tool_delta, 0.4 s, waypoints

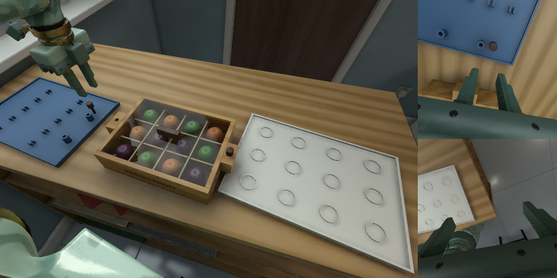R 530 138 135, 0 100 0, 90 0 -44, 110. L -308 325 414, 1 100 -1, 34 0 94, 29. Base. Head 26 52. Camera 441, 0 79 61, 100 0 0

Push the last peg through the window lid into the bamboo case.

R500500500 L536503538500501500500 B500500500
